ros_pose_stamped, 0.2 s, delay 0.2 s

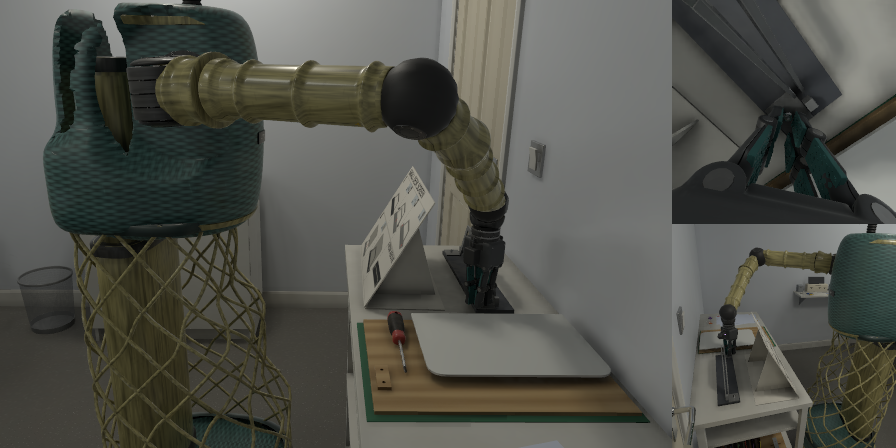R 731 -64 33, 0 0 -100, 63 -77 1, 15. Base. Camera 514 -1235 568, -10 95 -30, 99 11 1
pose: {position: {x: 0.7310, y: -0.0639, z: 0.0329}, orientation: {x: 0.942, y: 0.336, z: 0.000, w: 0.003}}
gripper: {position: 0.0146}
base: {forward: 0.0000, left: 0.0000, turn_left: 0.000}

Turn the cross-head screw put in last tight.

pose: {position: {x: 0.7419, y: -0.0701, z: 0.0324}, orientation: {x: 0.737, y: 0.676, z: -0.002, w: 0.001}}
